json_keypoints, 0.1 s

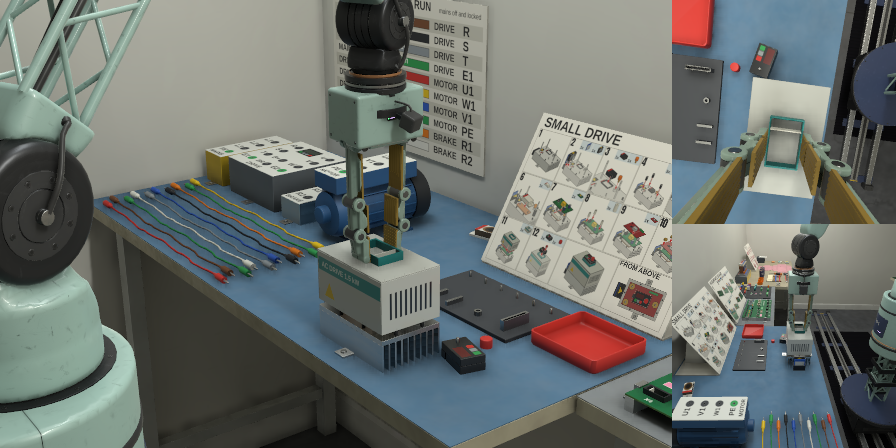R 643 198 173, 0 0 -100, -100 2 0, 46. Base. Camera -235 -977 734, 53 78 -34, 82 -57 -3
{"arm": {"points": [643.7, 197.5, 292.8, 676.0, 197.0, 172.6, 610.2, 198.4, 172.9]}, "base": [0.0, 0.0, 0.000]}

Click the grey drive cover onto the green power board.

{"arm": {"points": [643.5, 197.5, 288.8, 671.7, 197.1, 168.7, 614.5, 198.3, 168.9]}, "base": [0.1, 0.0, 0.000]}
